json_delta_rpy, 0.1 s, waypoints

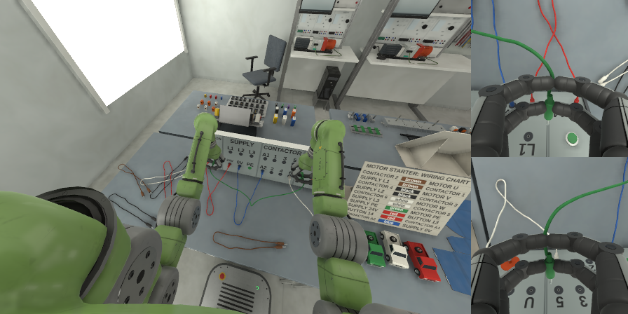R 526 -169 1074, -11 0 -99, 0 100 0, 0, tips 18 -7 129, 18 4 128, -18 11 131, -18 -11 131. L 515 238 1053, -1 1 -100, 0 100 1, 0, tips 18 11 130, 18 -3 130, -18 -10 133, -18 11 133. Base. Head 14 50. Camera 107 21 1662, 62 16 -77, 25 -97 0

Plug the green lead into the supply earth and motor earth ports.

{"right": {"position": {"x": 8.1, "y": -47.5, "z": -20.0}, "rotation": {"roll": 0.0, "pitch": 3.4, "yaw": 0.0}, "grip": 0.01, "thumb": {"thumb_x": 0.0, "thumb_y": 4.8, "thumb_z": -4.1}, "index": {"index_x": 0.0, "index_y": -8.9, "index_z": -5.9}, "middle": {"middle_x": 0.0, "middle_y": -17.7, "middle_z": -10.2}, "ring": {"ring_x": 0.0, "ring_y": 17.9, "ring_z": -10.4}}, "left": {"position": {"x": 15.3, "y": -99.3, "z": -50.0}, "rotation": {"roll": -0.5, "pitch": 5.8, "yaw": 0.2}, "thumb": {"thumb_x": 0.1, "thumb_y": -8.3, "thumb_z": -5.3}, "index": {"index_x": 0.0, "index_y": 11.8, "index_z": -8.0}, "middle": {"middle_x": 0.0, "middle_y": 20.2, "middle_z": -13.4}, "ring": {"ring_x": 0.0, "ring_y": -20.7, "ring_z": -12.9}}, "base": {"forward": 0.3, "left": -0.3, "turn_left": 0.0}}
